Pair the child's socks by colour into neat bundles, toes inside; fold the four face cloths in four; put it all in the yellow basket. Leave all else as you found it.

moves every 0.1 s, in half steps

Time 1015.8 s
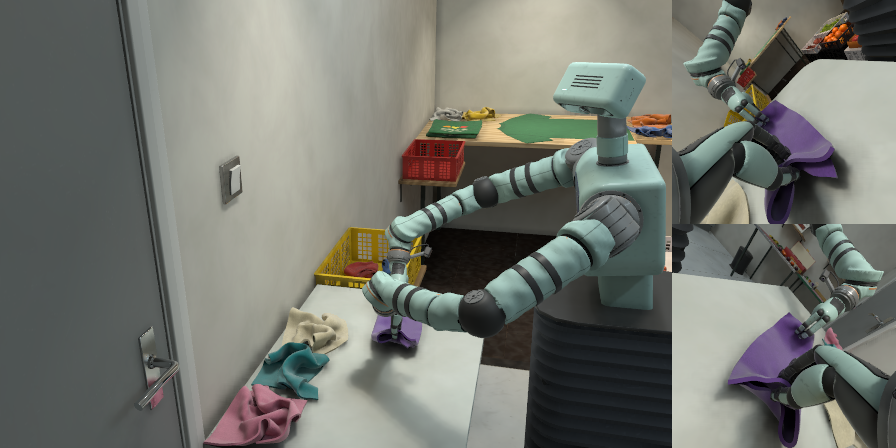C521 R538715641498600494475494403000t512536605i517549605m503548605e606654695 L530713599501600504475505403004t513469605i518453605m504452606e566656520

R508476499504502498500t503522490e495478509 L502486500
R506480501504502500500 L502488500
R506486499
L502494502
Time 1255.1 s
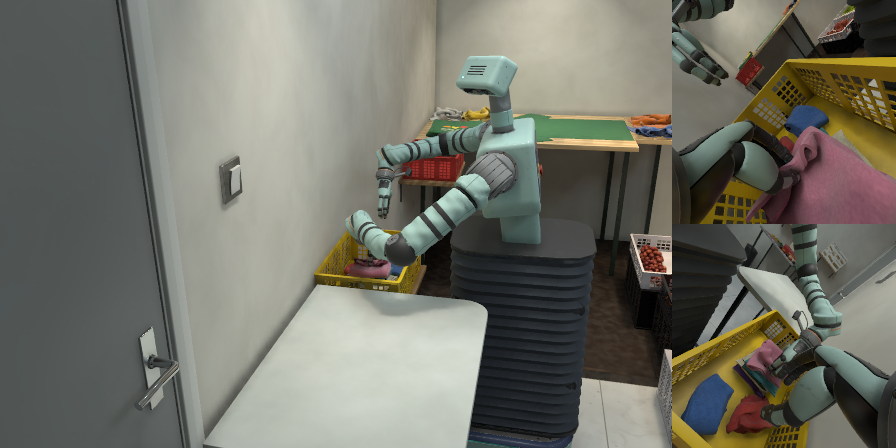C521 R537697772498600497472496404038t513514605i518564606m504564605e600655840 L523728739501600504471504404012t513473604i517449606m503448605e540678649

L504496502t500518500i501479499m500480500
L502496502t500515500
L502496502t500506500i500495500m500494500
L502496502
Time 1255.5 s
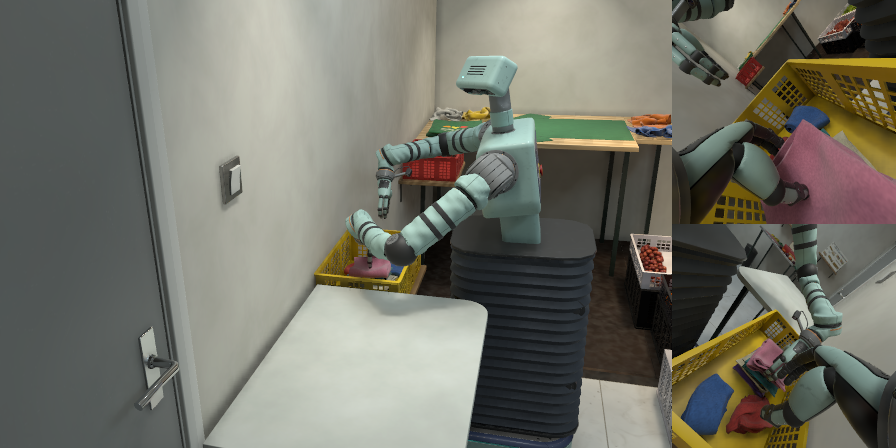C521 R537697772498600497472496404038t513514605i518564606m504564605e600655840 L524728740501600504471504404045t512489605i518432605m503432605e540678649

L502496504
hold
L502496502
L502496502
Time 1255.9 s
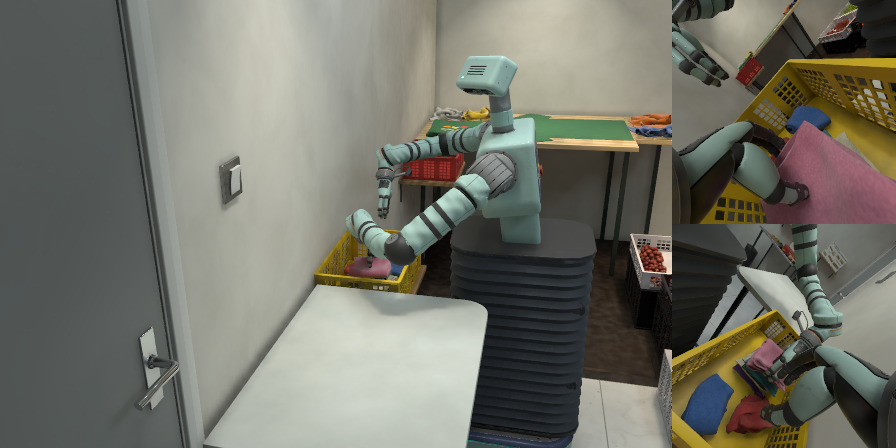C521 R537697772498600497472496404038t513514605i518564606m504564605e600655840 L524727740501600504471504404044t512489605i518432605m503432605e540678650

hold
hold
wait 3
L505496510
L508494519
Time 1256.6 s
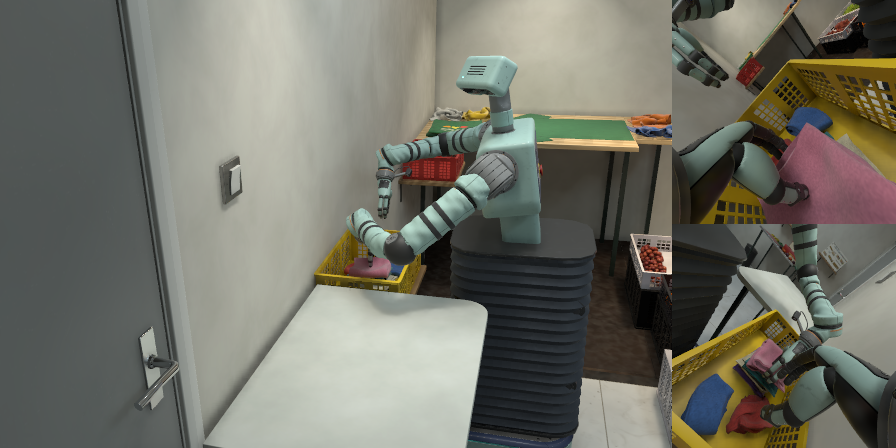C521 R537697772498600497472496404038t513514605i518564606m504564605e600655840 L524727742501600504471504404044t512489605i518432605m503432605e540678651

L508492523
L507488523
L506480517
L505474510
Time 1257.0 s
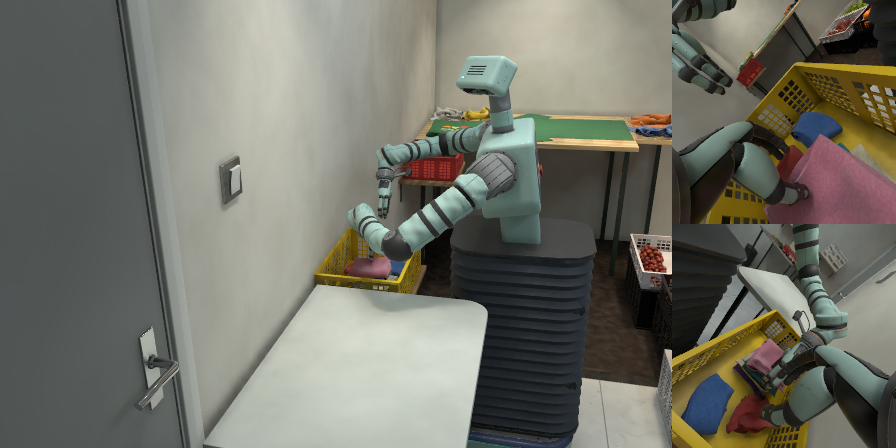C521 R537697772498600497472496404038t513514605i518564606m504564605e600655840 L525724747501600504471504404044t512489605i518432605m503432605e539677655

L505468506
L502464502
L502466500
L502472500
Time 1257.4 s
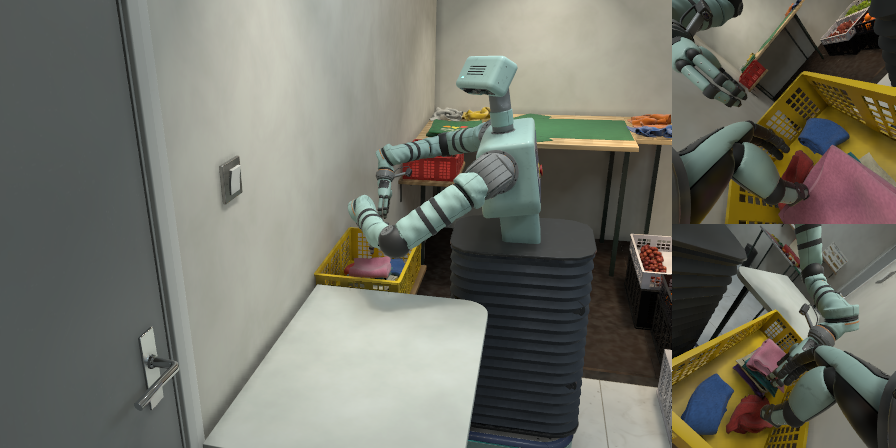C521 R537697772498600497472496404038t513514605i518564606m504564605e600655840 L526718748500600504471504404044t512489605i518432605m503432605e536674655

L502482500
hold
hold
hold
R502492498500506500500t500495500i500505500m500505500 L499482490500498500500t500504500i500495500m500495500
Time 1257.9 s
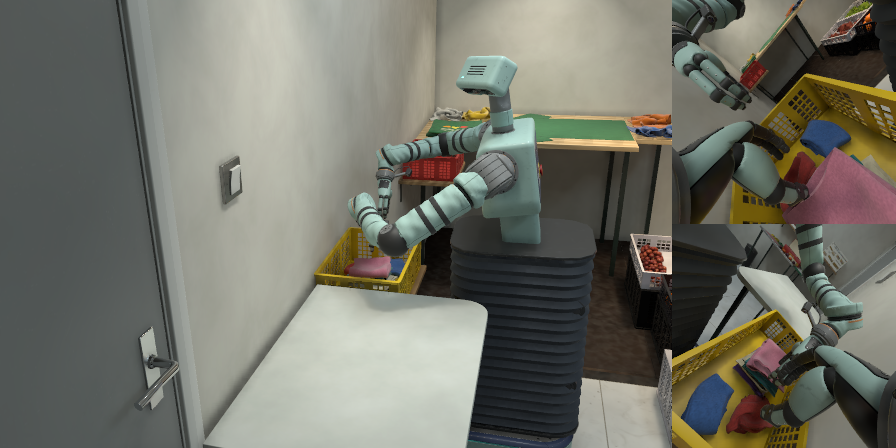C521 R537697772498600497472496404038t513514605i518564606m504564605e600655840 L526716748501600504471504404044t512489605i518432605m503432605e536673655

R502486498500510500500t500489500i500511500m500511500 L498464478500494500500t500510500i500490500m500489500
R502482498500514500500t500484500i500516500m500515500 L495450468500492500500t500515500i500485500m500485500
R502480500500518500500t500483499i500517499m500517500 L494442462500490500500t500517499i500487500m500483500
R502478498500522500500t500485498i500514498m500515499 L493442454500486500500t500512498i500490499
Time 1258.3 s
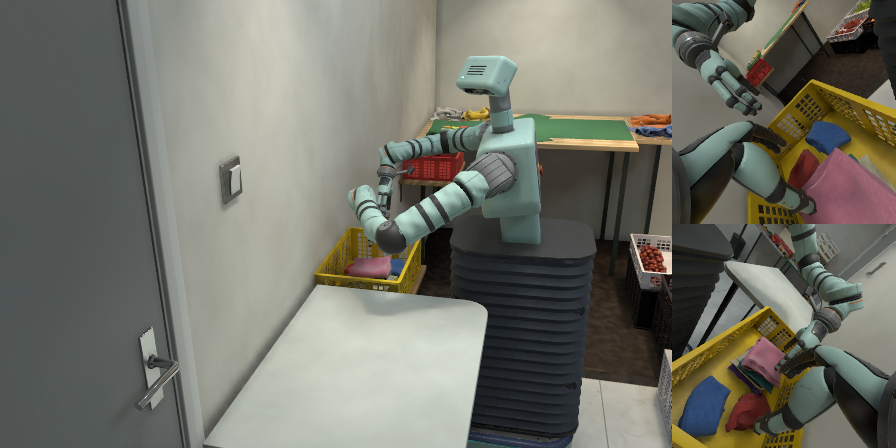C521 R537694772498600497461496408069t513499605i518581606m504580606e602653842 L524706742500600504477504403075t512504605i518417606m503417606e534668647

R502478498500524500500m500510500 L491444451500482498500i500494498
R502480498500524500500 L490450447500478498500i500497499
R502482498500526500500i500501500m500501500 L490458445498474500500e508476445
R504484496500526500500 L490462443498470500500
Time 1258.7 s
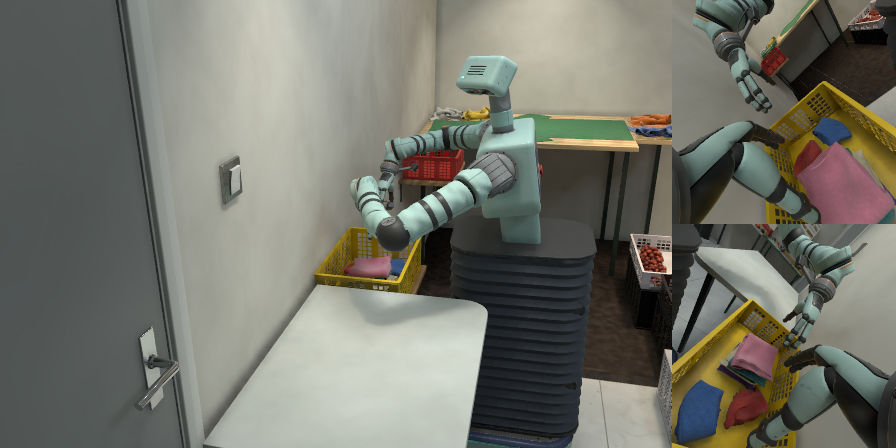C521 R537690772498600497444497417081t513490603i518589604m504590605e603650843 L522696730499600504494504400081t512510603i518412605m503411606e534661635

R504486498500526500500 L488466443500470498500
R504486498500526500500 L490470443500470498500
R504488498500526500500 L492476445500470500500
R504490498500526500500 L492480447500470500500
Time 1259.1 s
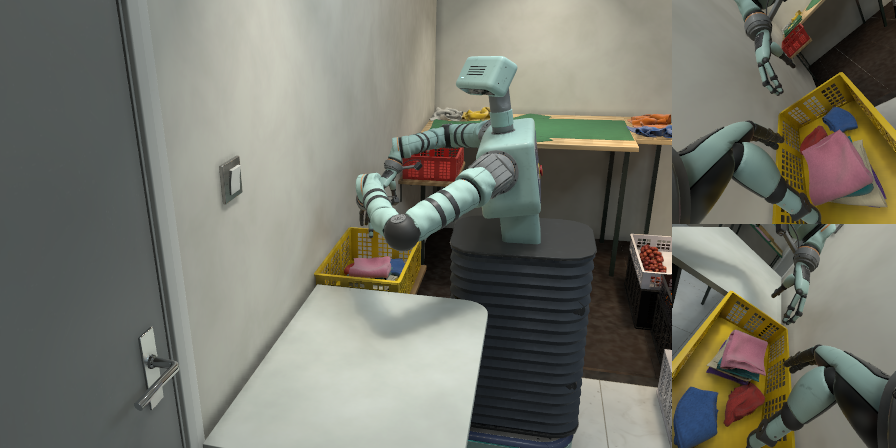C521 R538687772497600498428497430081t512490603i518589604m504589605e604648844 L519689717499600504518504402081t512511603i518411604m503411606e539654622

R504490498500528500500 L493482448500470498500
R504490500500528502500e498506496 L495484450500470500500
R504492500500526502500 L497486450498472500500
R506494497500524500500 L497488454498474500500
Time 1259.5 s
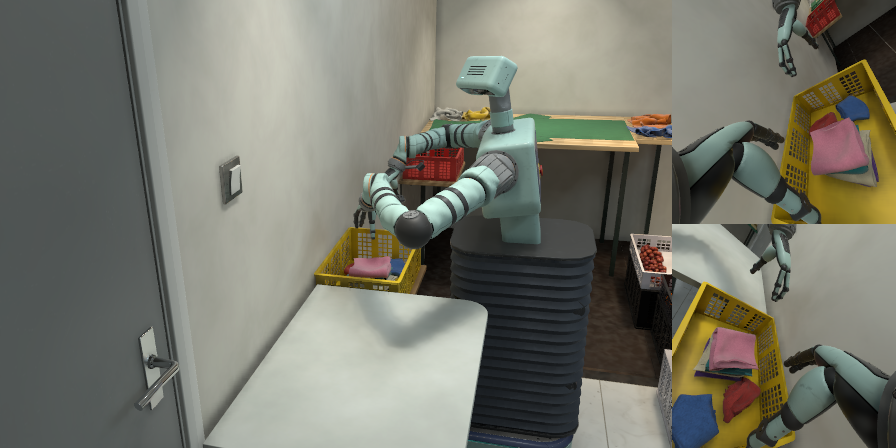C521 R538686772496600498415496447081t513490603i518589604m504589605e604648844 L517686706498600503540504409081t512511603i518411604m503411606e545648612

R506494497500522500500 L498492462500476500500
R504494500500518500500 L501494470500480500500
R502496500500512500500 L502496478500486498500
R502496500500506500500 L501496488500492500500
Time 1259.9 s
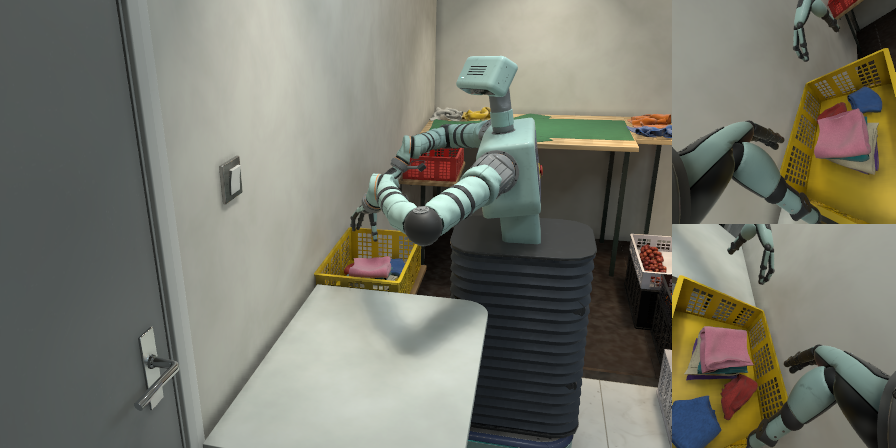C521 R538685771496600499409496459081t513490603i518589604m504589605e602648843 L517685699498600503554504416081t512511603i518411604m503411606e549644606

hold
L502498500498500500500
hold
hold
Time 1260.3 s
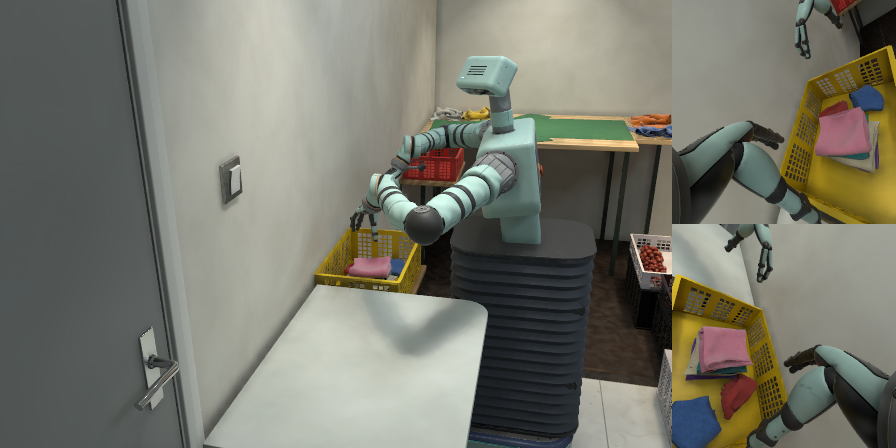C521 R539685771496600499408496460081t513490603i518589604m504589605e602648843 L517685698498600502555503417081t512511603i518411604m503411606e549644606

hold
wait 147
R502512498
R499526494
R499538492
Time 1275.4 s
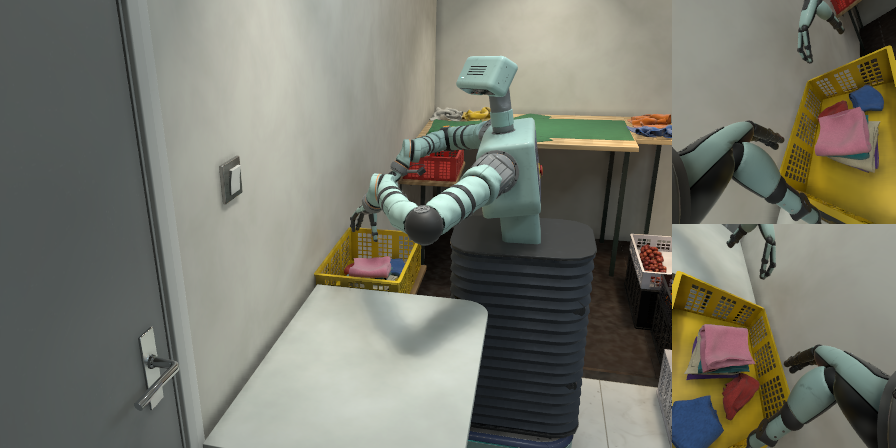C521 R538690770497600499408496460081t513490603i518589604m504589605e602650843 L517685698498600502555503417081t512511603i518411604m503411606e549644606

R499548490
R499558490
R497562488
R497564488
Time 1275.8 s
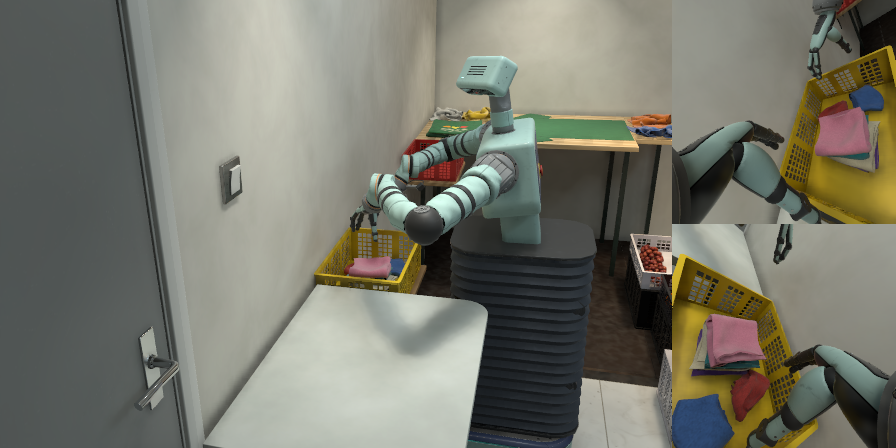C521 R537703768497600499408496460081t513490603i518589604m504589605e602660840 L517685698498600502555503417081t512511603i518411604m503411606e549644606

R497562488
R499558488
R499552490
R499542492
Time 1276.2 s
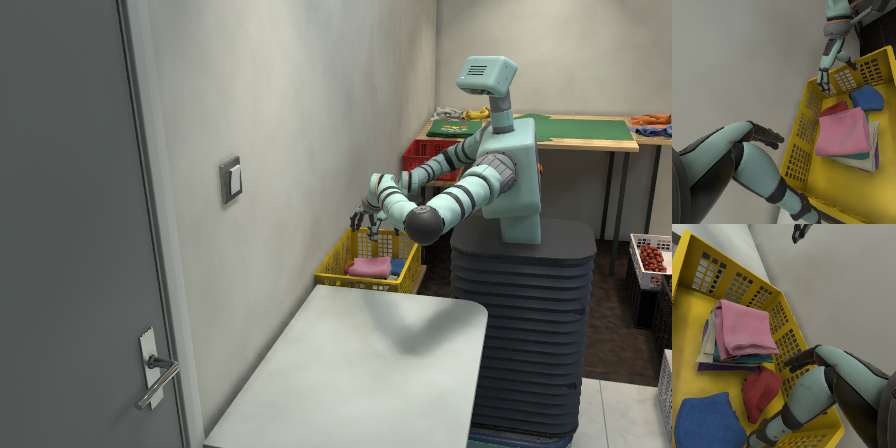C521 R536717766497600499408497460081t513490603i518589604m504589605e604669835 L517685698498600502555503417081t512511603i518411604m503411606e549644606

R499528494
R502514496
hold
hold
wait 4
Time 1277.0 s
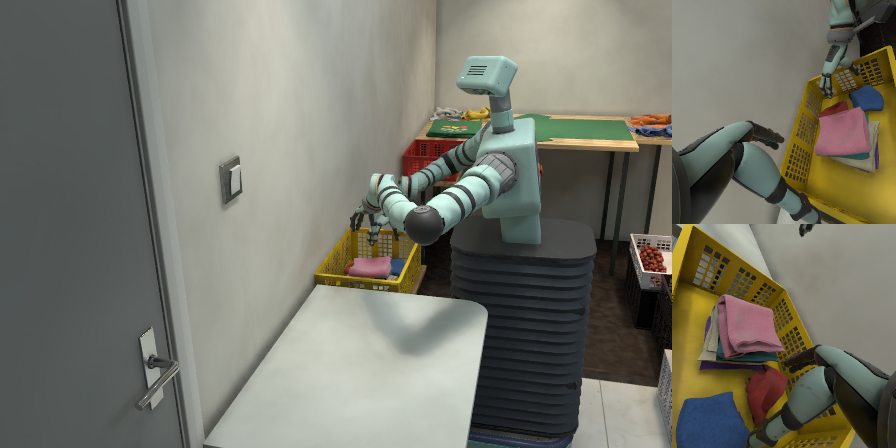C521 R536720765496600499408496460081t513490603i518589604m504589605e604672834 L517685698498600502555503417081t512511603i518411604m503411606e549644606

hold
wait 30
R502480504
R505462508
R505444510
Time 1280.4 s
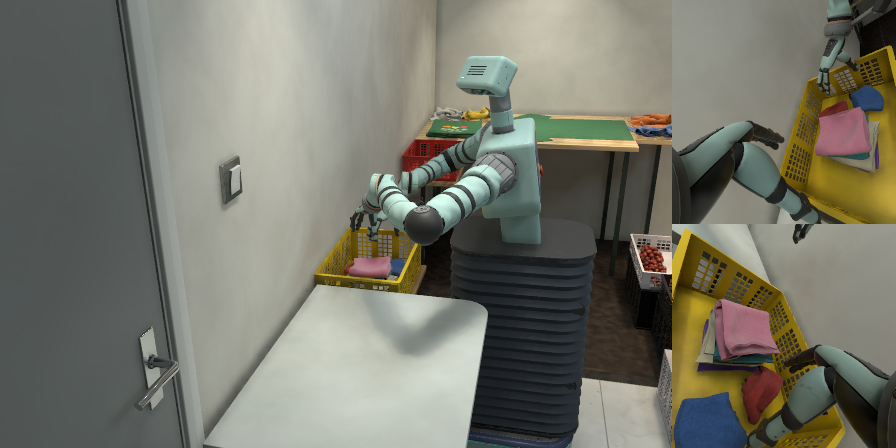C521 R536714766496600499408496460081t513490603i518589604m504589605e604670835 L517685698498600502555503417081t512511603i518411604m503411606e549644606

R507432513
R508422515
R508414515
R507418513
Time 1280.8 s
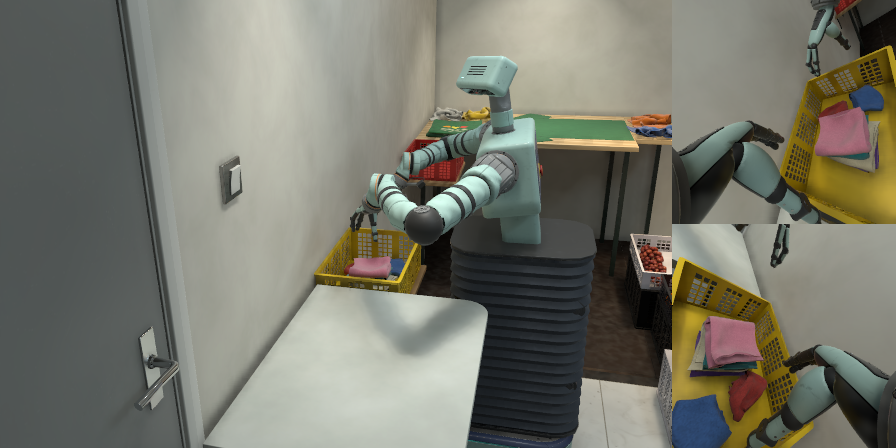C521 R538697769496600499408496460081t513490603i518589604m504589605e603659840 L517685698498600502555503417081t512511603i518411604m503411606e549644606

R507428513
R505440512
R505456508
R502476504
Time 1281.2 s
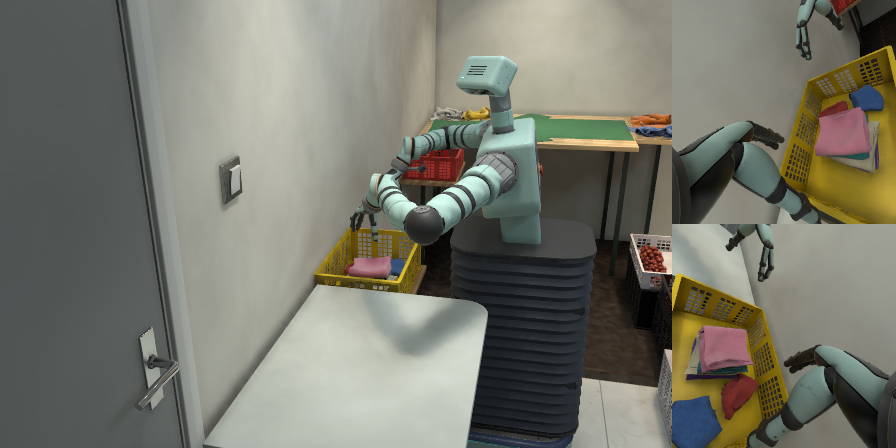C521 R539686771496600499408496460081t513490603i518589604m504589605e602649843 L517685698498600502555503417081t512511603i518411604m503411606e549644606

R502490502
hold
hold
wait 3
B496500500
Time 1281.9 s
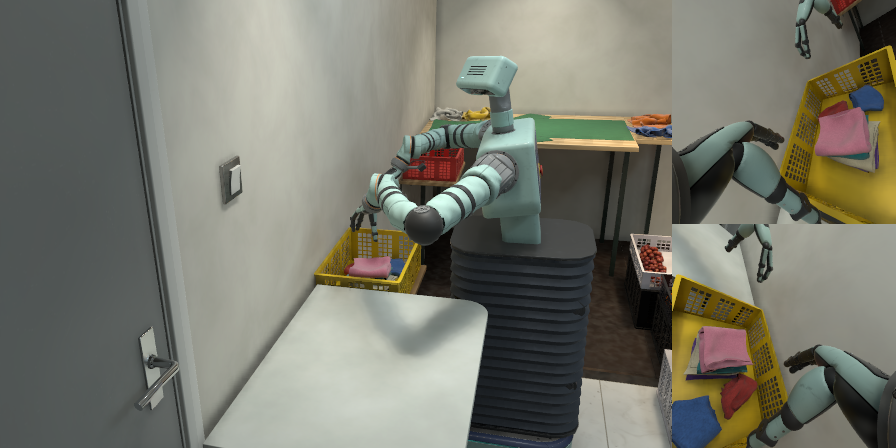C521 R539685771497600499408496460081t513490603i518589604m504589605e602648843 L517685698498600502555503417081t512511603i518411604m503411606e549644606

B484500500
B469500500
B457500500
B449500500
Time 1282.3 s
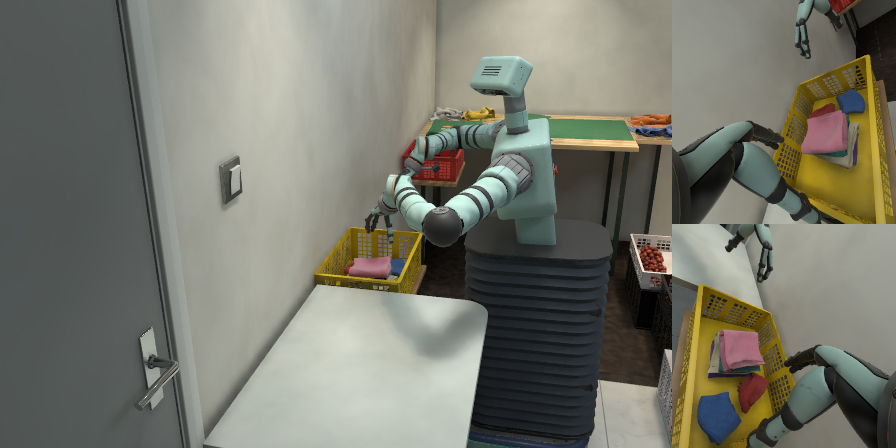C521 R553685767496600499408496460081t513490603i518589604m504589605e615648840 L531685694498600502555503417081t512511603i518411604m503411606e562643602

B445500500
B447500499
B453500499
B464500500
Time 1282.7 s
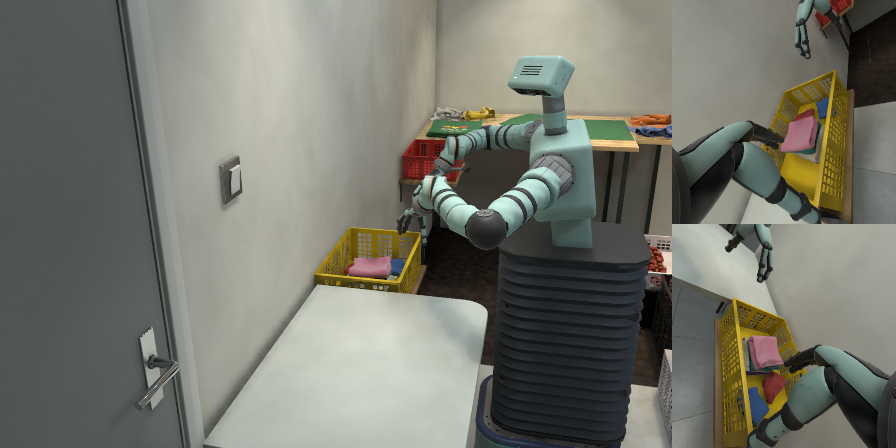C521 R575685761496600499408496460081t513490603i518589604m504589605e637648833 L554685688497600503555504416081t512511603i518411604m503411606e583644596

B478500500
hold
hold
hold
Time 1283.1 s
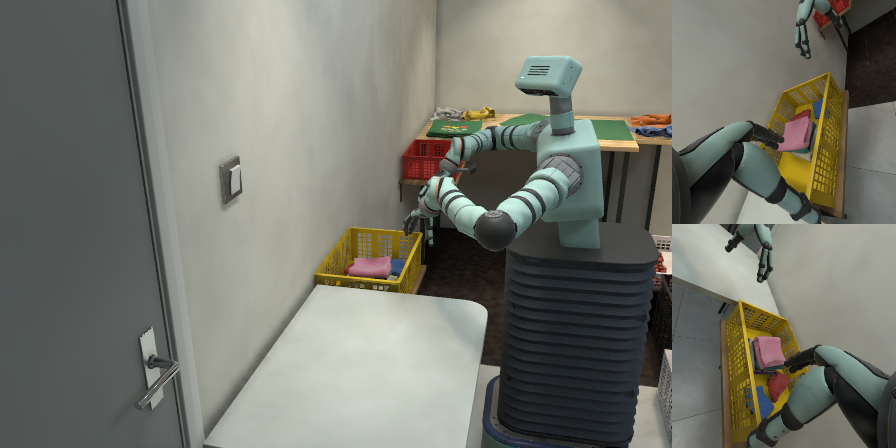C521 R578686760497600499408496460081t513490603i518589604m504589605e642648832 L556686687498600502555503416081t512511603i518411604m503411606e588644595

hold
hold
hold
hold
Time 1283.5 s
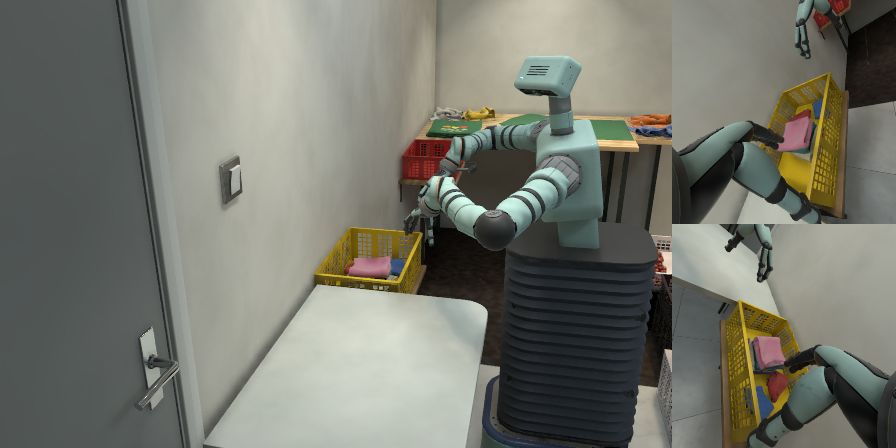C521 R578685760496600499408496460081t513490603i518589604m504589605e642648832 L557685687497600503555504416081t512511603i518411604m503411606e588644595

hold
hold
hold
hold
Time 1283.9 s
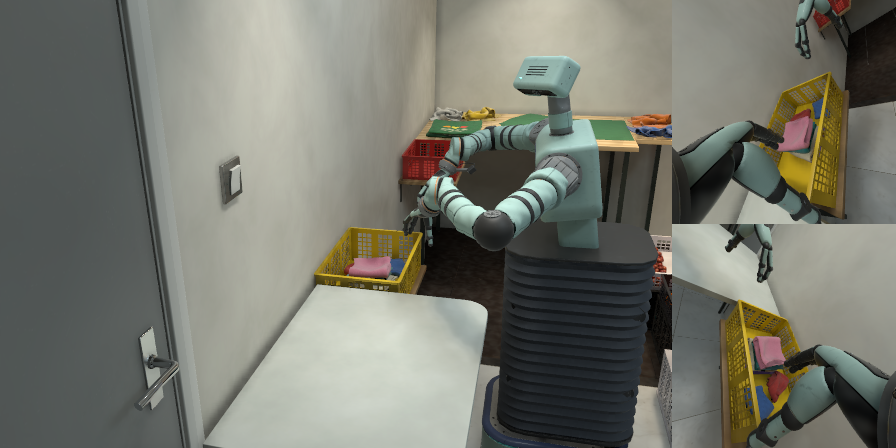C521 R578685760497600499408496460081t513490603i518589604m504589605e642648832 L556685687498600502555503416081t512511603i518411604m503411606e588644595

hold
hold
hold
hold
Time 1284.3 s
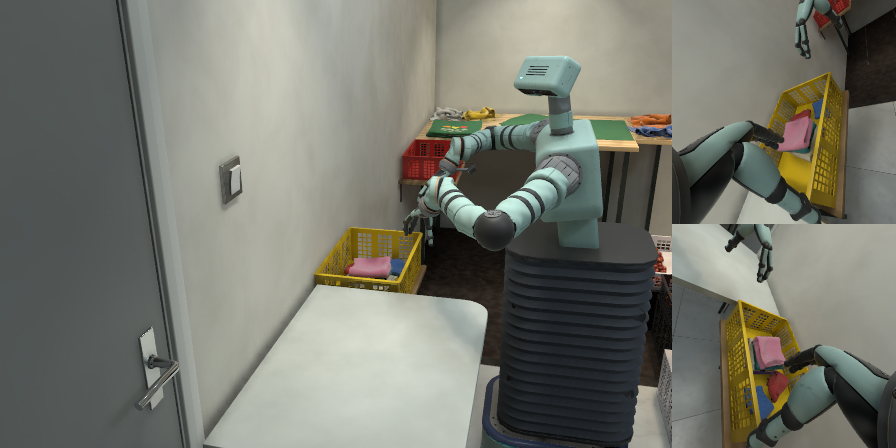C521 R578685760496600499408496460081t513490603i518589604m504589605e642648832 L556685687498600502555503416081t512511603i518411604m503411606e588644595

hold
hold
hold
hold
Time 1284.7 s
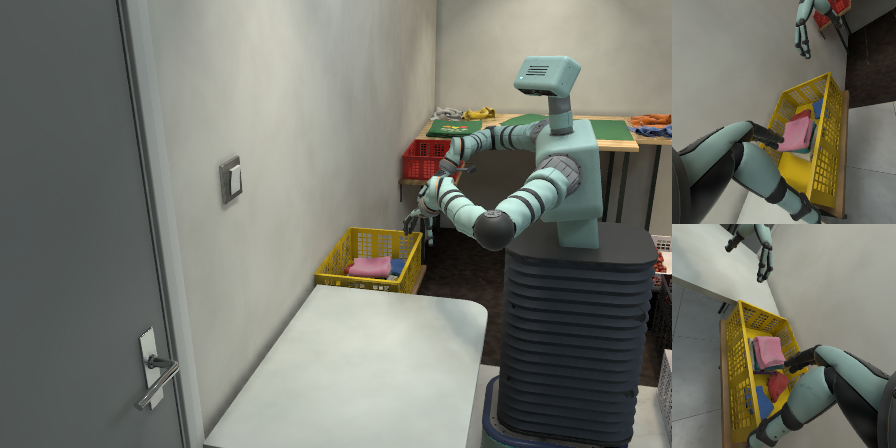C521 R578685760496600499408496460081t513490603i518589604m504589605e642648832 L556685687498600502555503416081t512511603i518411604m503411606e588644595

hold
hold
hold
hold
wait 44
done
